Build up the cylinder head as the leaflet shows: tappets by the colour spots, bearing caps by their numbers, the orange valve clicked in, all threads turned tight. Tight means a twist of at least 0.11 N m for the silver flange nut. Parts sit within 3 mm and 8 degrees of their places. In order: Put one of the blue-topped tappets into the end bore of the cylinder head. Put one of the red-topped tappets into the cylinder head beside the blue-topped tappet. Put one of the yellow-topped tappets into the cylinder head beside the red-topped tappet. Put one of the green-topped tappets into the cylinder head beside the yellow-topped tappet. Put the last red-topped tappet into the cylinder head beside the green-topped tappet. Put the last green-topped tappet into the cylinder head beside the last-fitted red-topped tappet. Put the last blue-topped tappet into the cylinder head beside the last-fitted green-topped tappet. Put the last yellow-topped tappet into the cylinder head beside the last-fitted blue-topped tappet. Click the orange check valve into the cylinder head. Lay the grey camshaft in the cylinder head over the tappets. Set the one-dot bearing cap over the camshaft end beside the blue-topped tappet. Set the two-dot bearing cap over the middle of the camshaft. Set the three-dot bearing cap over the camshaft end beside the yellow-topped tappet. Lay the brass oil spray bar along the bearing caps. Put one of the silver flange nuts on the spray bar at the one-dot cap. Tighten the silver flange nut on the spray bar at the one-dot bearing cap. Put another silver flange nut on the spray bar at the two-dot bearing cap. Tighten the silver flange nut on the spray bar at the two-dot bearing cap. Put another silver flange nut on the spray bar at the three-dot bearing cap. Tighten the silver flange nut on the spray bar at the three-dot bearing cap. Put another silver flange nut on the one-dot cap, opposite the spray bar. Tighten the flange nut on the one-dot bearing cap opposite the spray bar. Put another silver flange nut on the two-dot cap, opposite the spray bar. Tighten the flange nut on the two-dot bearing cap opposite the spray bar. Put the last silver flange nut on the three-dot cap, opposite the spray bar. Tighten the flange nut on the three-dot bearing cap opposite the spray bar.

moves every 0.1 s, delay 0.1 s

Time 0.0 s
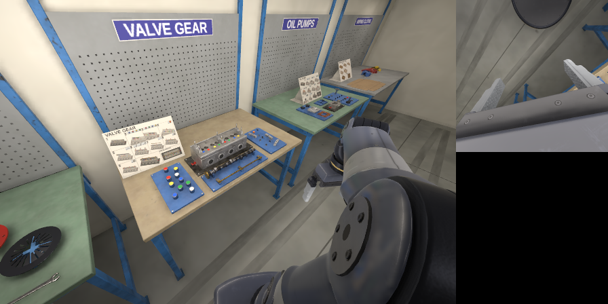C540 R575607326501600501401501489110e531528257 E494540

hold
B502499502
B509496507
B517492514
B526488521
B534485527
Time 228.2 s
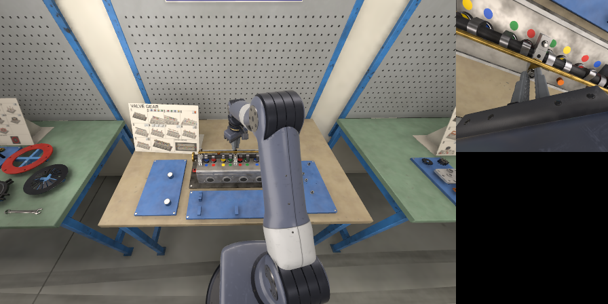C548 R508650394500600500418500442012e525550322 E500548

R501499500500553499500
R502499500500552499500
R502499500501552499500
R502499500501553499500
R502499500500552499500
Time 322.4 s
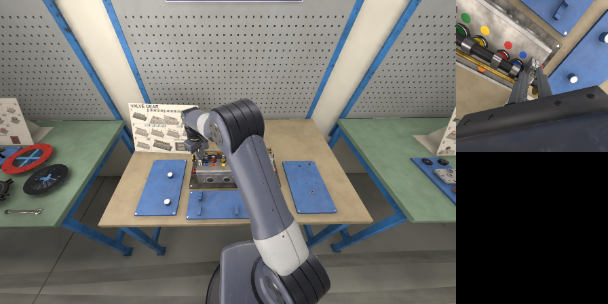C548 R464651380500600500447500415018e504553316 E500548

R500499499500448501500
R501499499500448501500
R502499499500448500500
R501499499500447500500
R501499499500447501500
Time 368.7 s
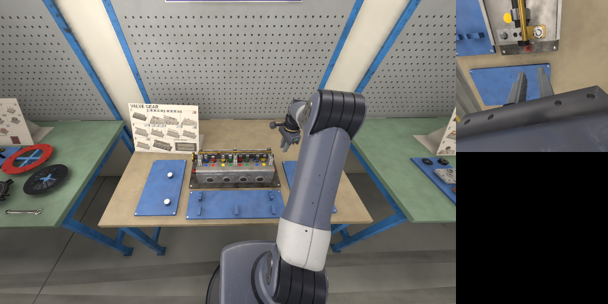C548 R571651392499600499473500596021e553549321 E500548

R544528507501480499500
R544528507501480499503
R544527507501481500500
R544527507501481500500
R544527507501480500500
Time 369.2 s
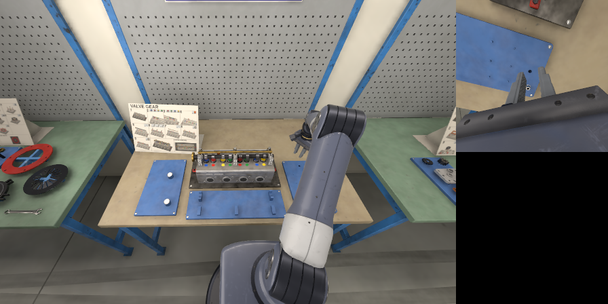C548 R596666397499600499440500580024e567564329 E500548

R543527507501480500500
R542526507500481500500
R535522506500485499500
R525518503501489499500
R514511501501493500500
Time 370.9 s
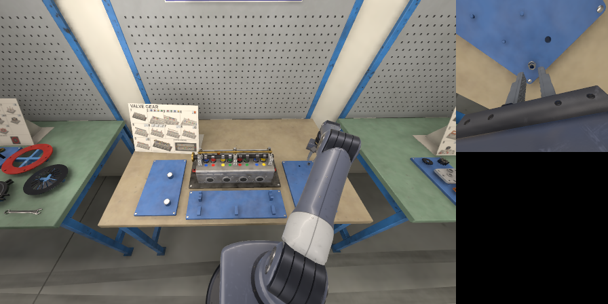C548 R620684402500600499414500552024e582589336 E500548

R500515499
R500509499
R499503499
hold
hold
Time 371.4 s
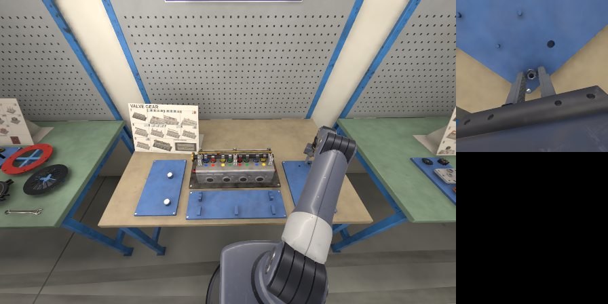C548 R620691401500600499414501551024e582593337 E500548

R500499499501500500476
hold
hold
hold
hold
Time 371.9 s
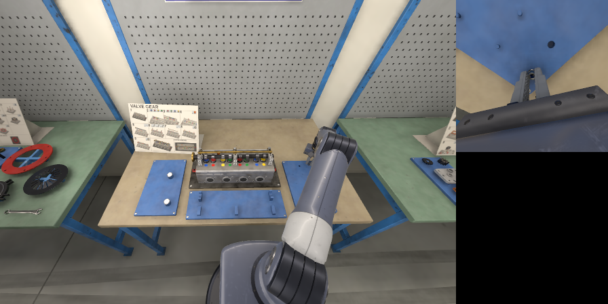C548 R620691401500600500414500551013e582592336 E500548

hold
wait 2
R499487499500499500500
R497474498500497500500
R488465496500488500500
R478465493500478500500
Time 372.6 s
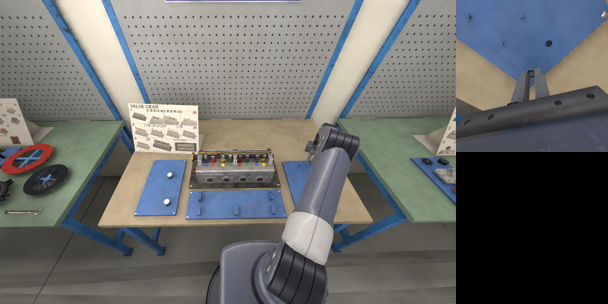C548 R618684401500600500412500547012e582588335 E500548

R471469491500471500500
R468475490500467500500
R468479490500467501500
R467479490500467501500
R467478490500466500500
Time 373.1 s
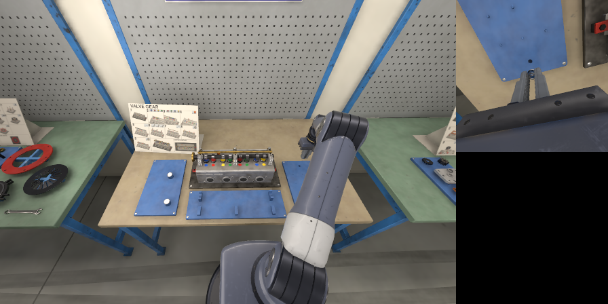C548 R602669396500600501400500490012e572569331 E500548

R468478490500466500500
R467478489499466500500
R467479489499466500500
R467479490500466501500
R468479490500466501500
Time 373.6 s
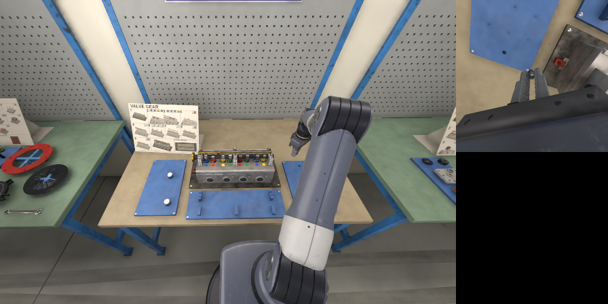C548 R584658391501600500427501431012e561555324 E500548

R468479490500466501500
R467479490500466501500
R468479490500466500500
R468481490500467500500
R469486490500468501500
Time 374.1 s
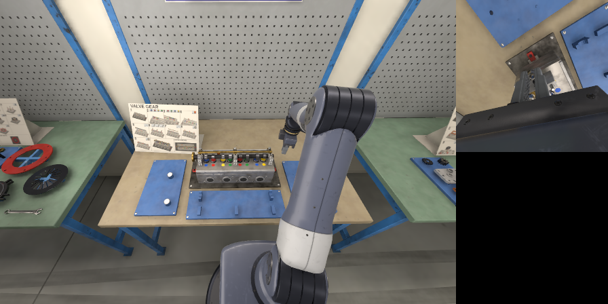C548 R566647386500600500484500401012e551545316 E500548

R471491491500469501500
R477494493500475500500
R484496495500482500500
R492498497500491501500
hold
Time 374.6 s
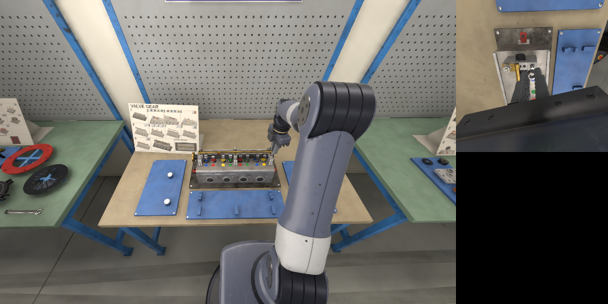C548 R553643382500600500530500405012e545540311 E500548

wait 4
R501500499
hold
hold
hold
R501501499
R501503499
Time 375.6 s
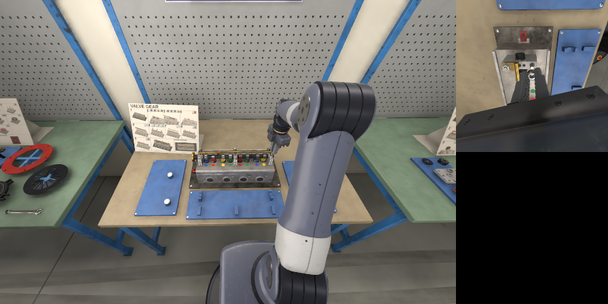C548 R553643382500600500530500405012e545540311 E500548

R500504499
R500504498
R500504498
R500504499
R500504499
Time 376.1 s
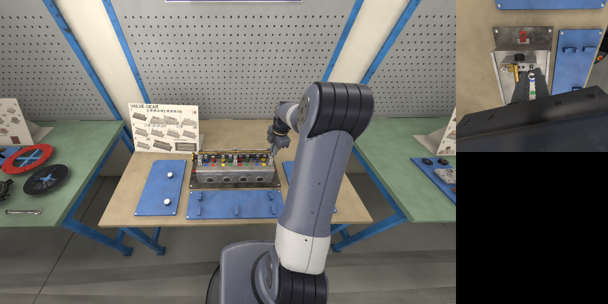C548 R553645382500600500530500405012e545541312 E500548

R500504499
R501504499
R501505499
R500505499
R500504499
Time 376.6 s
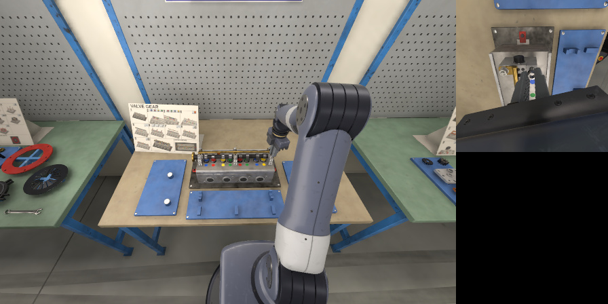C548 R554648382500600500530500405012e545542313 E500548

R500504499
R501505499
R501505499
R501506499500500499500
hold
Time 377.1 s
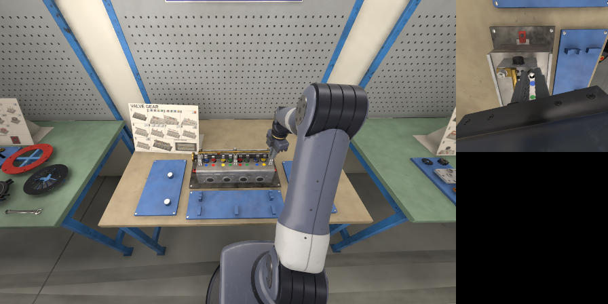C548 R553651382499600500530500405012e546542314 E500548

R501502499
hold
hold
R501501499500507500500
R501500498500518500500
R501500498500533499500
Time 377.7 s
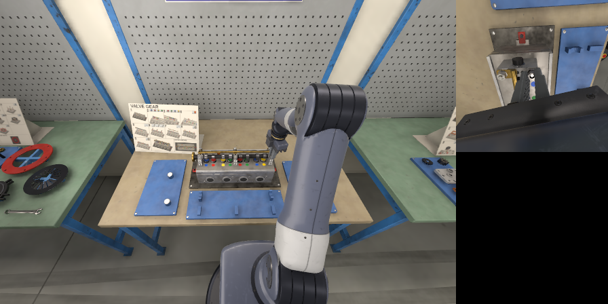C548 R553651382500600500523500403012e545543314 E500548

R501500499499545499500
R501500499499550500500
R501500499500553500500
R501500499500553499500
R501500499499552499500
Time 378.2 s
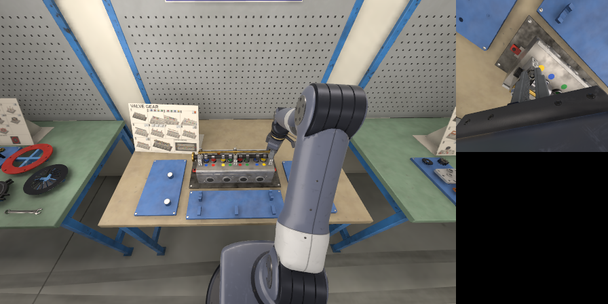C548 R553651382500600500439500421012e545542314 E500548

R501500499499552500500
R501500499500552500500
R502500499500552499500
R502500499500552499500
R502500499500552499500
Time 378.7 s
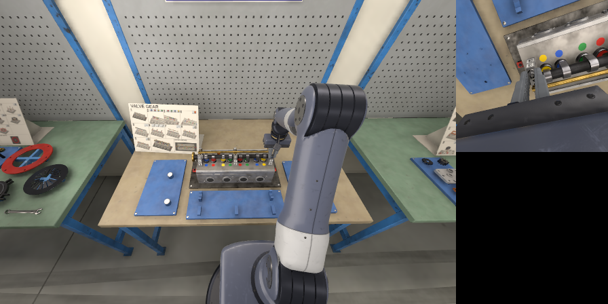C548 R553651382500600500400500508012e545543314 E500548

R502500499500552499500
R502500499499551499500
R502500499499552499500
R502500499500552499500
R502500499500552499500
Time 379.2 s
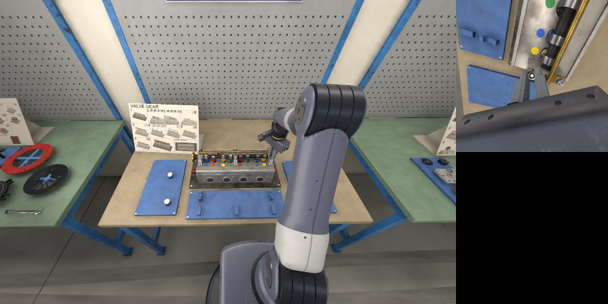C548 R553651382500600500452500588012e545543314 E500548

R502500499500552499500
R502500499500552499500
R502500499499552499500
R502500498499551499500
R502500498500552499500
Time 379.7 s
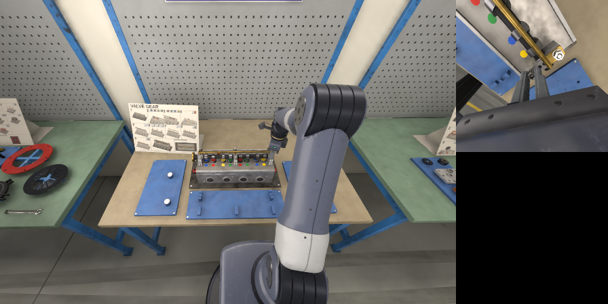C548 R553651382500600500547500588012e545543314 E500548

R502500498500548499510
R502499498499530500506
R502499498499507500500
R501499499500479500500
R500499500501458500500
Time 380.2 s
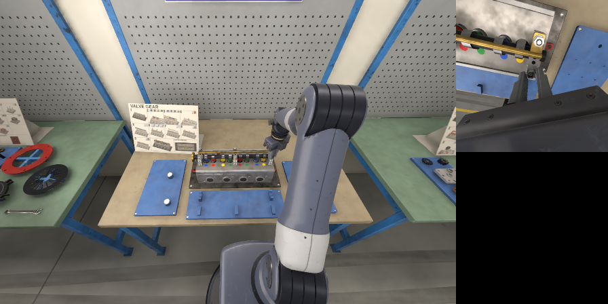C548 R553652382499600500583501556018e545543314 E500548

R500499500501449500500
R500499499500447500500
R500499499500448500500
R500499499500447501500
R500499499500447501500
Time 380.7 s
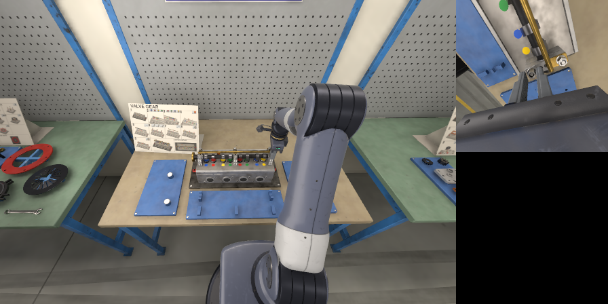C548 R553651382500600500501500600018e545543314 E500548

R501500499500448501500
R501500499501448501500
R500499499501447500500
R500499499500447500500
R500499499500446500500
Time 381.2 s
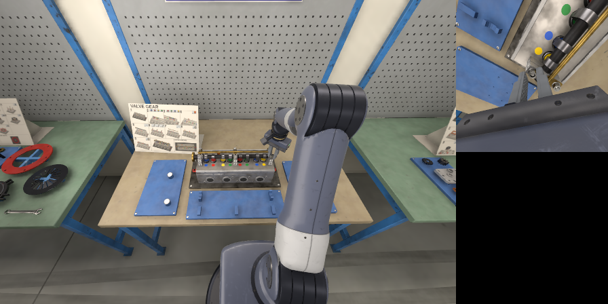C548 R553651382500600500416500555018e545543314 E500548

R501500499500448501500
R500499499500448501500
R500499499500448500500
R500499499501448500500
R500500499501448501500
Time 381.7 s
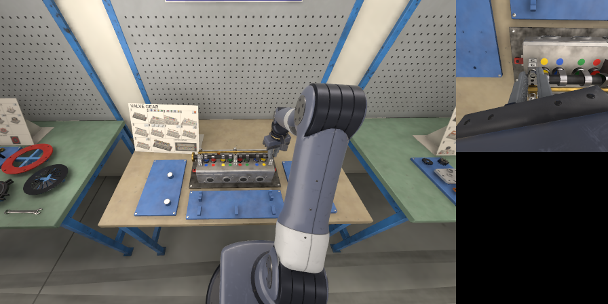C548 R553651382501600500409500458018e545543314 E500548

R501500499500448501500
R501500500500447500500
R500499500501448500500
R500499499501447500500
R500499499500447500500
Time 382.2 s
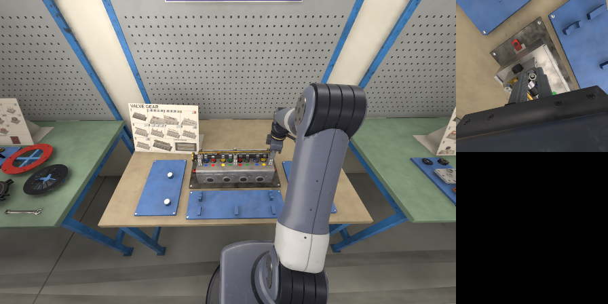C548 R553651382500600500486500401018e545543314 E500548

R500499499500447500500
R500500499500447501500
R501500499500448501500
R501499499500451501500
R500499499501470500500
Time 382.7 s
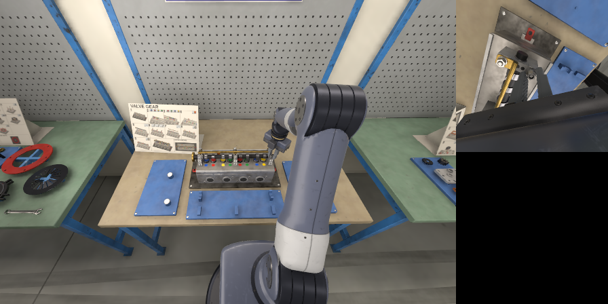C548 R553651382500600500576500435018e545543314 E500548

R500499499501489500500
hold
R501499499500501500489
hold
hold
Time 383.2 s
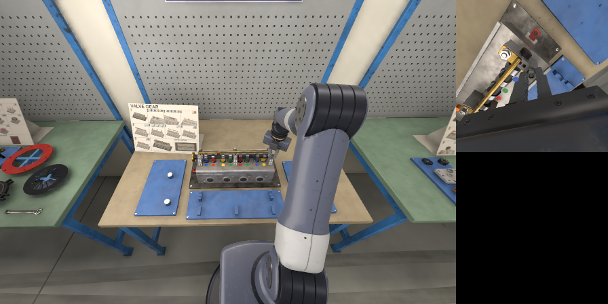C548 R553651382500600501586500450013e545542314 E500548

hold
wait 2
R501500498500522500500
R501500498499545500500
R502500498499553499500
R502500498499552499500
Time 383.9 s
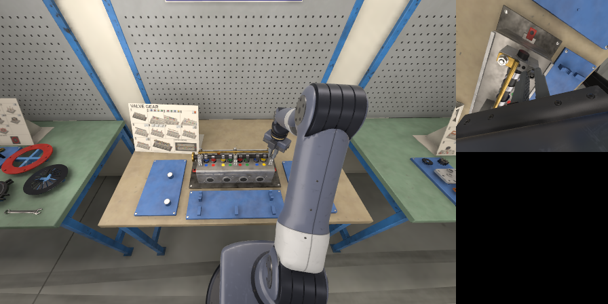C548 R553651382499600501565501424012e545542314 E500548

R502500498499553499500
R502500499499554499500
R501500499500553499500
R501500499500553499500
R501500499499553500500
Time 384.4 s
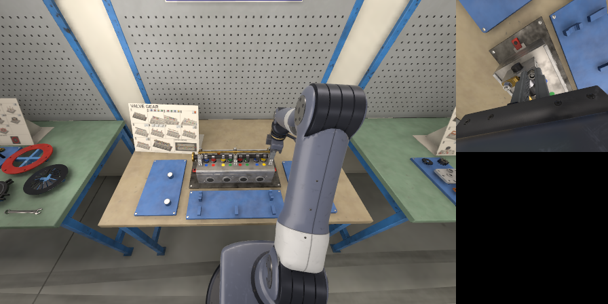C548 R553651382500600500471500404012e545543314 E500548

R502500499500552500500
R502500499500553499500
R502500499499553499500
R502500499499552499500
R502500499500552499500
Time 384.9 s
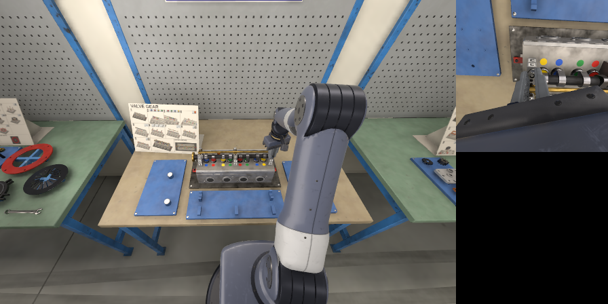C548 R553651382500600500403500474012e545543314 E500548

R502500499500554499500
R502500499500553499500
R502500499500552499500
R502500499500553499500
R502500499500553499500
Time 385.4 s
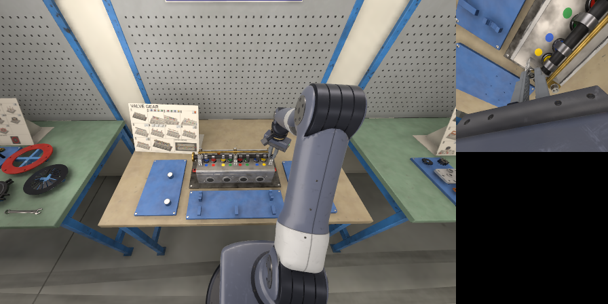C548 R553651382500600500426500567012e545543314 E500548

R502500499499553499500
R502500499499553499500
R502500499500553499500
R502500499500552499500
R502500499500552499500
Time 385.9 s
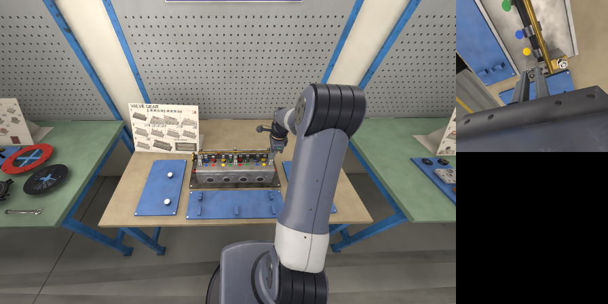C548 R553652382500600500518500598012e545543314 E500548

R502500498500553499500
R502499498499550499510
R502499498499530500506
R502498499500506500500
R501498499500479500500
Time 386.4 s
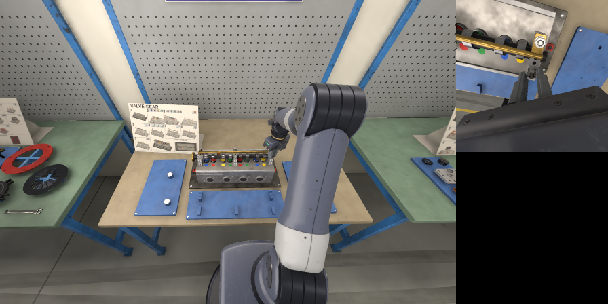C548 R553652382499600500586501551018e545543314 E500548

R500499499500458500500
R500500499501449500500
R500500499501447500500
R500499499500447500500
R500499499500447501500
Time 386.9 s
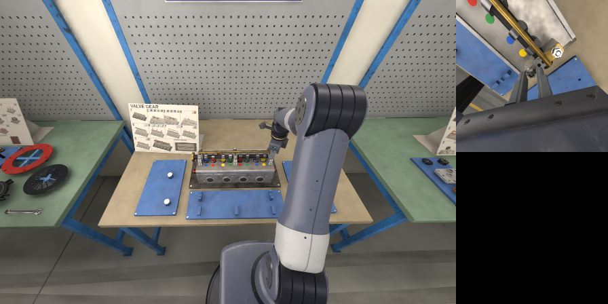C548 R553651382500600500531500595018e545543314 E500548

R500500499500447501500
R501500499500447500500
R500499499500448500500
R500499499500447501500
R500499499500447501500
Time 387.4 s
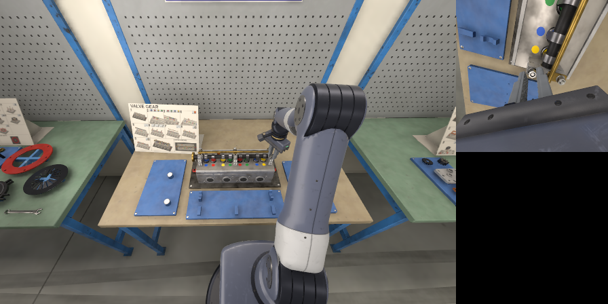C548 R553651382501600500436501577018e545543314 E500548

R501500499500447501500
R500499499501448501500
R500499499501448500500
R501499499500448500500
R500500500500447500500
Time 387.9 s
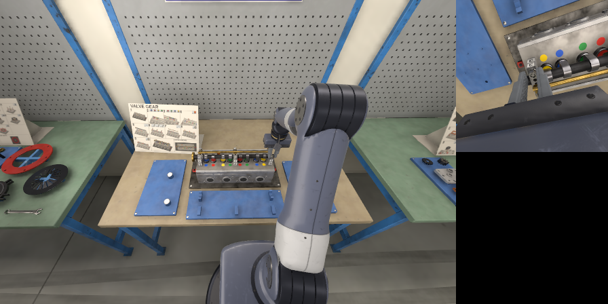C548 R553651382500600500401500488018e545542314 E500548

R500500500500447501500
R500499499500447501500
R501499499501448500500
R501499499501447500500
R500499499500447500500
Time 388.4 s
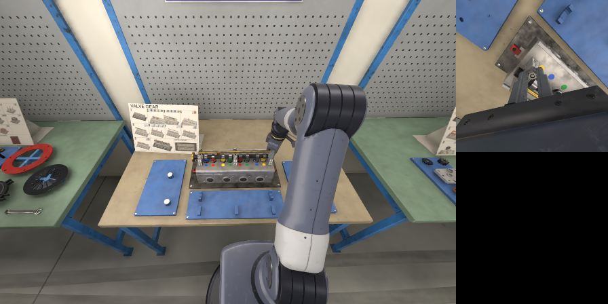C548 R553651382500600500457500410018e545542314 E500548

R500500499500447501500
R500500499500447501500
R501499499501448500500
R500499499501447500500
R500499499500451501489
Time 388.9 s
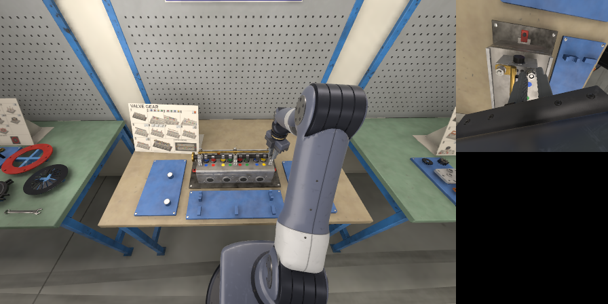C548 R553651382500600500554500416018e545542314 E500548

R500500499500469501500
R501501498500489500500
hold
hold
R501501498500523500495
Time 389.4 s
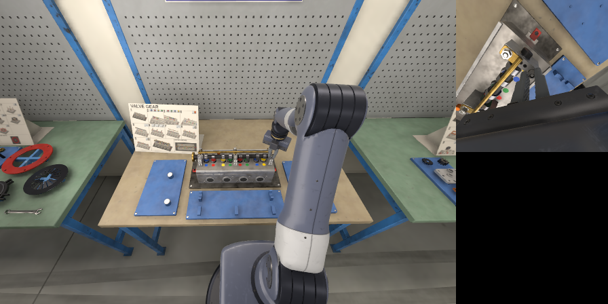C548 R553651382500600500587501450012e545543314 E500548

R501501498499545499500
R501501498499553499500
R501501498500554499500
R501501498500554500500
R501501498499553500500
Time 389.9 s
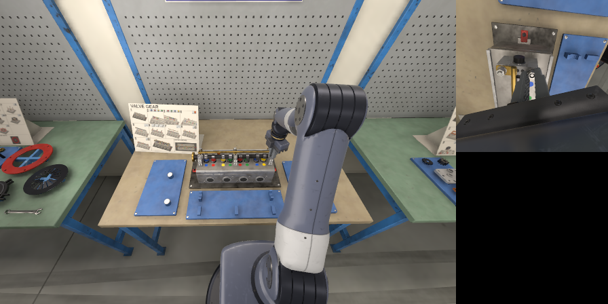C548 R553651382500600501531501405012e545542314 E500548

R501501499499555500500
R501501499499554499500
R501501499499554499500
R501501499500554499500
R501501499500554500500
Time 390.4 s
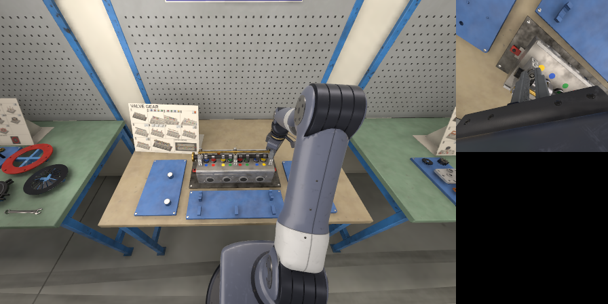C548 R553651382500600500436500423012e545543314 E500548

R501501499500555500500
R502501499500554499500
R502501499499553499500
R502501499499554500500
R502501499500555499500
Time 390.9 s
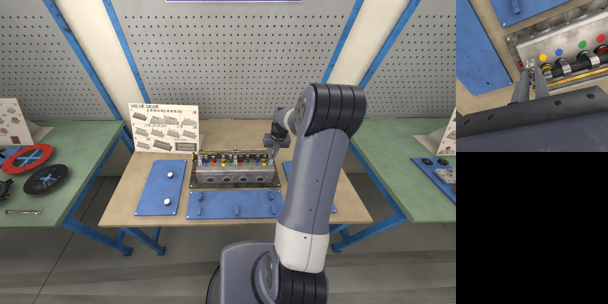C548 R553651382500600500401500511012e545543314 E500548

R502501499500554499500
R502501499500554499500
R502501499500554499500
R502501499499554499500
R502501499499554499500
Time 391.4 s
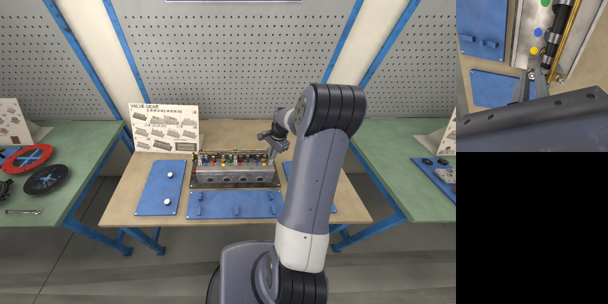C548 R553651382500600500458500591012e545543314 E500548

R502501499500554499500
R502501499500554499500
R502501498500554499500
R502501498499554499500
R502501498499550499510
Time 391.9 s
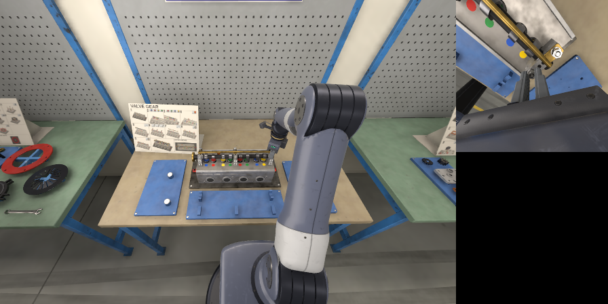C548 R553651382500600500554500584012e545543314 E500548

R502500498500532500506
R502500498500508500500
R501499499500480500500
R500499499500458500500
R500499499500450500500
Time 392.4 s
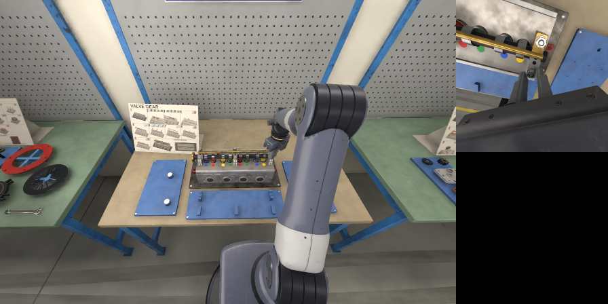C548 R553652382499600500578500562018e545543314 E500548

R500499500500448500500
R501499500500447501500
R501499499501447501500
R500500498501447501500
R500500499500448500500
